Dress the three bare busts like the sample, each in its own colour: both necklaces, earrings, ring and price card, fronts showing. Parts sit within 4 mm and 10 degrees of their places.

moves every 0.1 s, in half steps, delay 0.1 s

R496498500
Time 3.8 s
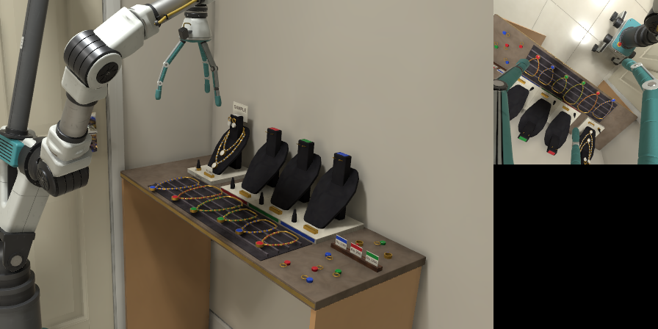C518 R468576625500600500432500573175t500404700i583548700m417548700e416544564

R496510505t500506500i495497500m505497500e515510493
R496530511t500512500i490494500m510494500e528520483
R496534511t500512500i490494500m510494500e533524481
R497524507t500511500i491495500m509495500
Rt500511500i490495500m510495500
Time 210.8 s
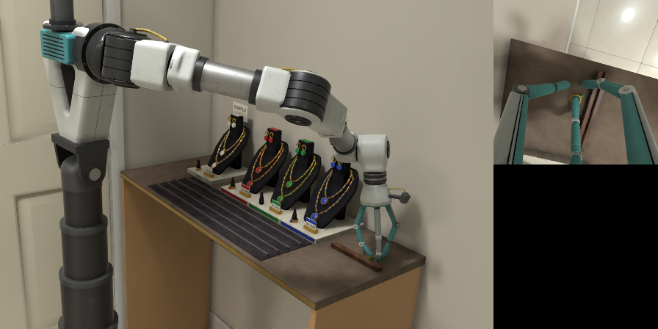C518 R595673595512599490408508463025t500481700i517510700m483509699e529556543

R520496503
R525496503
R518490503
R510484502500500500500
R502470501
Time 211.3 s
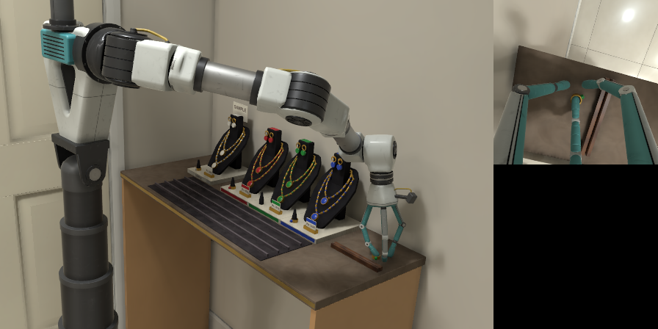C518 R600673595512599490408508463025t500481700i517510700m483509699e530557547

R498460499
R498464499
hold
hold
hold
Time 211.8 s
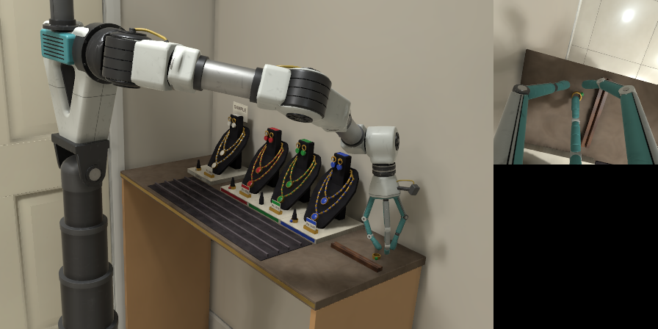C518 R600667595512599490408508463025t500481700i517510700m483509699e530555545

R495496502503516499500t500498499i501501499m499501500e503498510
R495494502506534500500t500495499i504502499m497502500
R494492504511556500500t500496500m497502500
R494492504513570501500
R492494505513580501500
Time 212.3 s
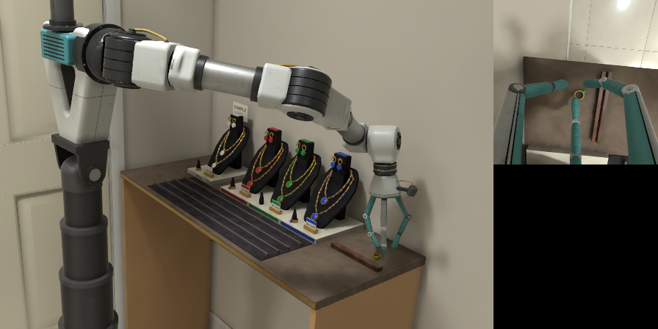C518 R600667596510599492402509484033t500477699i520512699m480511699e530554545

R491496507513584501500
R491496507510584502500e501504513
R489498506510584502500e502502511
R489498506509584504500e500502511
R485498505509584504500e502504507
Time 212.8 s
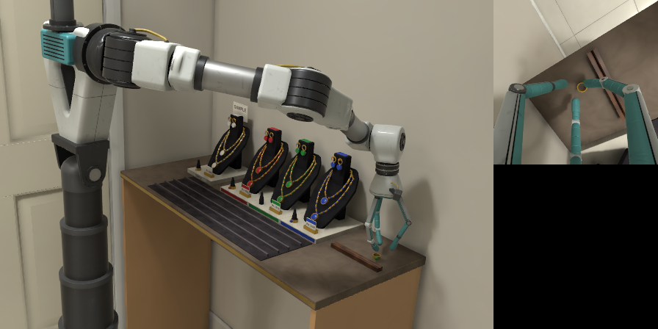C518 R598667598505600496411507546034t500477700i521512699m480511699e530555546

R484500502507582503500
R484500502507578505500
R486502503505566504500
R489504502505550504500
R491504501501530503500
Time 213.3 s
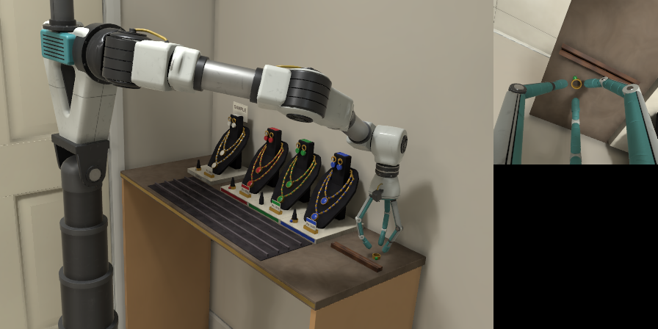C518 R596668599501600499450501587034t500477700i521512699m480511699e530555545

hold
R496496500500504500500
hold
hold
R498510499
R498524499501502498500
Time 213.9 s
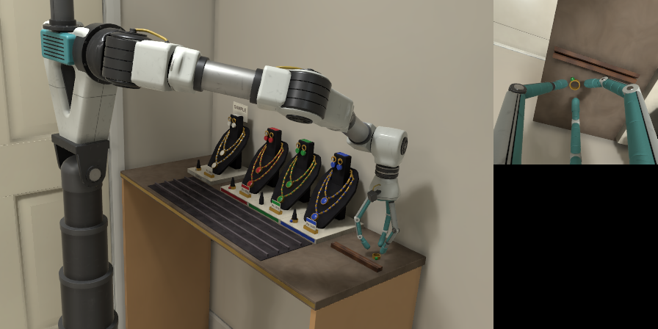C518 R595668599500600500459500591034t500477700i521512699m480511699e530556545

R498534499
R498530499
R496518499500502500500
hold
R496500500
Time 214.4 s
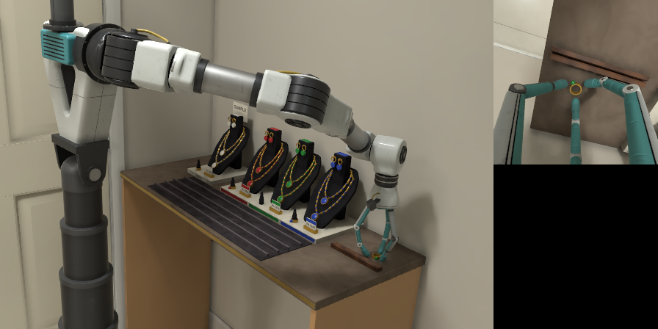C518 R596674598500600500460500592034t500477700i521512699m480511699e530559547

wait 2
Rt500503500i498499500m502499500
Rt500505500i496498500m504498500
hold
Rt500505500i496498500m504498500
Rt500505500i497498500m504498500
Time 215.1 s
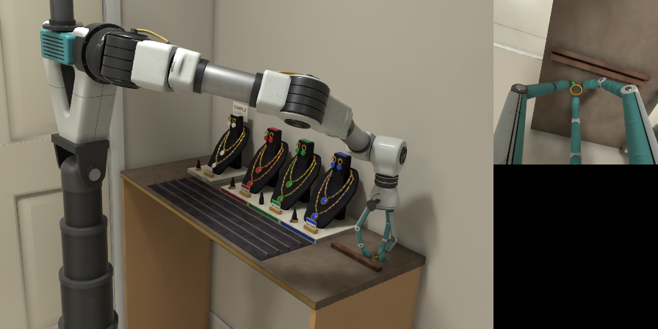C518 R596674598500600500460500592027t500480700i517510699m483510699e530559548

Rt500505500i497498500m504498500
Rt500505500i497498500m504498500
Rt500505500i496498500m504497500
Rt500503499i497498499m504498499
Rt500507497i492495497m509495496
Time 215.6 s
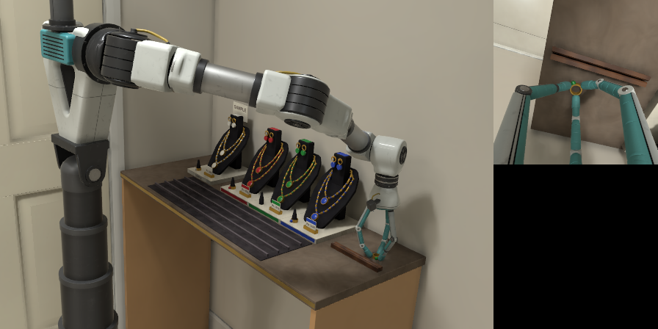C518 R596674598500600500460500592019t500485700i514509700m487508700e530559548

hold
hold
R496496500
R496478500
R496460500e502480494
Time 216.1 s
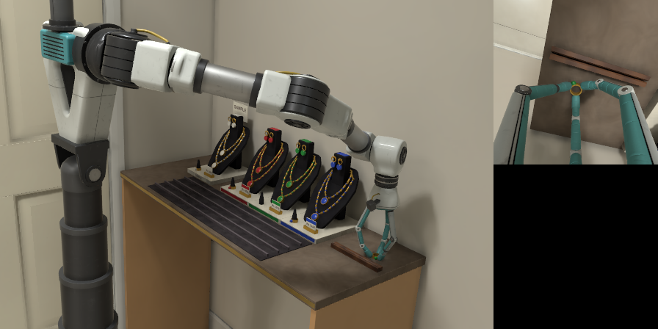C518 R596674599500600500460500592017t500485699i514508699m488507699e530559548

R496460500
R496474499
R494490498
hold
hold
